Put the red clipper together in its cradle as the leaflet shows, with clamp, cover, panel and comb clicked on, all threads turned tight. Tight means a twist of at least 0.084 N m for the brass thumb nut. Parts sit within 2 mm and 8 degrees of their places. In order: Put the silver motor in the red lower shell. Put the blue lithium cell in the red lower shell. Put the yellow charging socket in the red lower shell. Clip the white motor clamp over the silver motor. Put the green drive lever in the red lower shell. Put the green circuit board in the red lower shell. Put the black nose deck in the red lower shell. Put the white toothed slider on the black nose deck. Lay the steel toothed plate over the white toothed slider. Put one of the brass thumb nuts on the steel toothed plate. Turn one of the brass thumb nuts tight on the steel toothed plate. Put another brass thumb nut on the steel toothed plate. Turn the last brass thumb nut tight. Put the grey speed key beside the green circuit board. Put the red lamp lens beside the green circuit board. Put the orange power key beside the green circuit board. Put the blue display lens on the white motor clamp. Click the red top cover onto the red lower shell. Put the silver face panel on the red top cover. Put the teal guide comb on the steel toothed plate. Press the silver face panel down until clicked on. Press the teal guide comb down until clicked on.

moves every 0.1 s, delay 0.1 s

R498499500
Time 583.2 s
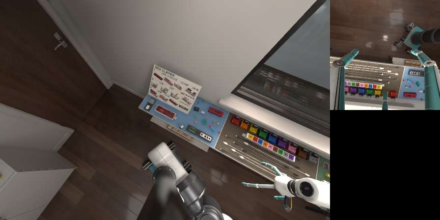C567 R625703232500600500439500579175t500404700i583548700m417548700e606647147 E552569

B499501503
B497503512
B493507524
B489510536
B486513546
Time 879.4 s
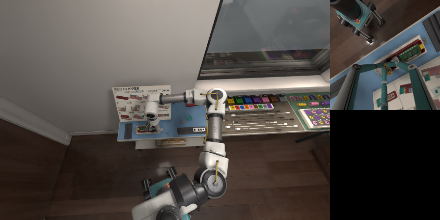C559 R476738351501600501467499595007t500491699i510505699m491502699e561642352 E478560

R499500500500565500500
R499500500500564500500e500498500
R499500500500564500500
R499500500500565500500
R499500500500565500500i486494495m513495495
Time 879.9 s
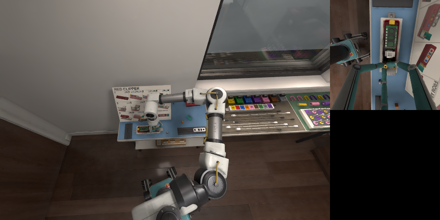C559 R477737350501600500550499587007t500491699i510506699m491502699e561640351 E478560

R500500500500565500500e502497499
R500500500500564500500
R500500500500565499500
R501500500500565499500
R501500500500565499500e503497499
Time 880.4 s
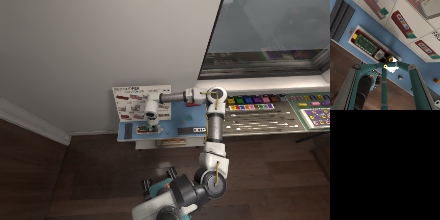C559 R476737350501600498600499499007t500491699i510506699m491502699e561639351 E478560

R501500499500564500500
R501500499500564500500
R501500499500564500500
R501500499500564499500e501496499
R501500499500561499500
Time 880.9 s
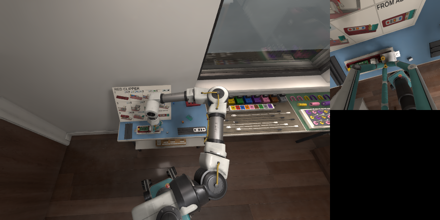C559 R477737350499600498558499418007t500491699i511504699m492504699e562637351 E478560

R501500498500544499500t500508497i484496495m512492495
R501500498i483498495m511490495
Ri483500495m510488495
Ri483502495m509488495
hold
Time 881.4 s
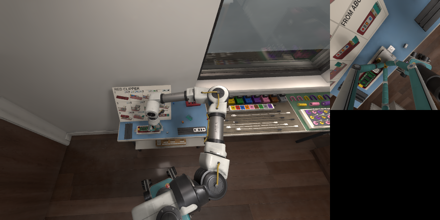C559 R477737350499600499523499403008t500491699i512502699m492505699e562636350 E478560

Ri483503495m511488494
Rt500506498i483501495m515492494
Rt500503499i492500498m508496497
Rt500499500i500499500m500501500
Ri501500500m499501500
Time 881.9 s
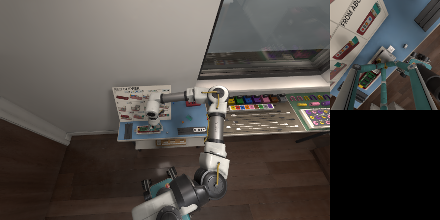C559 R477737350499600499523499403008t500491698i511504699m490501699e562636350 E478560

Rt500499500i501501500m499502500
Rt500498500i502502500m498502500
Ri501502500
R499498499500490500500m499501500
R499496499500473500500i499500500
